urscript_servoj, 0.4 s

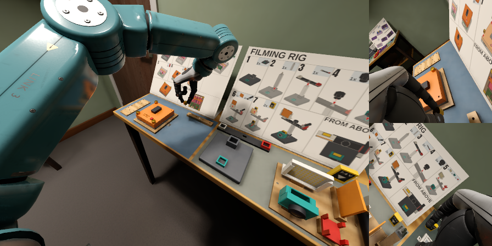R joints 135 75 -68 121 92 -100 46, 478 -332 217, 0 0 -100, 100 0 0, 16, tips 15 25 125, 15 69 126, 6 43 74. L joints 140 12 -122 67 102 -108 136, 637 205 99, 0 0 -100, 7 -100 0, 4, tips 16 -33 124, 16 -59 125, 6 -45 63. Torso joints 97. Base. Head 24 41. Camera 249 34 352, 69 31 -66, 41 -91 0
servoj([2.3483, 1.3017, -1.1781, 2.1194, 1.6080, -1.7530, 0.8068]) # right
rq_move(211) # right
set_thumb([0.015, 0.025, 0.125]) # right
set_index([0.015, 0.069, 0.126]) # right
set_middle([0.006, 0.043, 0.074]) # right
servoj([2.4361, 0.2010, -2.1336, 1.1691, 1.7796, -1.8825, 2.3804]) # left
rq_move(245) # left
set_thumb([0.016, -0.033, 0.124]) # left
set_index([0.016, -0.059, 0.125]) # left
set_middle([0.006, -0.045, 0.063]) # left
set_torso([0.097])
set_base([0.000, 0.000, 0.0000])
set_head([0.4213, 0.7201])

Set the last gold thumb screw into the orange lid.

set_thumb([0.015, 0.024, 0.125]) # right
set_middle([0.006, 0.044, 0.074]) # right
servoj([2.3617, 0.2989, -2.1703, 1.0966, 1.8201, -1.9445, 2.5735]) # left
rq_move(255) # left
set_thumb([0.016, -0.044, 0.121]) # left
set_index([0.017, -0.050, 0.122]) # left
set_base([0.000, 0.000, -0.0001])
